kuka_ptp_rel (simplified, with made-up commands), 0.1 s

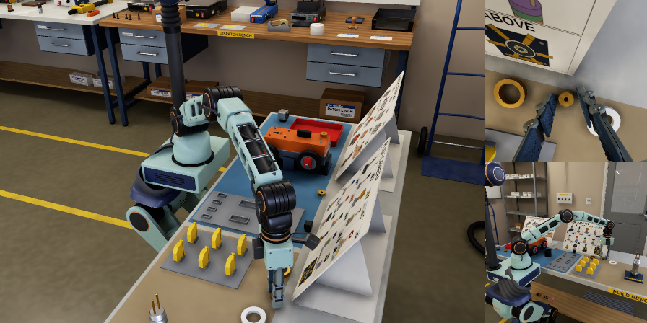R joints 43 55 -7 53 7 73 -78, 488 -470 22, 0 1 -100, 49 -87 -1, 39. Torso joints 245. Base. Camera 718 -1201 848, -33 79 -51, 93 37 -3

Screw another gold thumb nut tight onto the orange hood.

PTP_REL {A1 -0.01, A2 -0.12, A3 0.00, A4 0.21, A5 0.00, A6 -0.15, A7 -0.01}
GRIP(0.0)
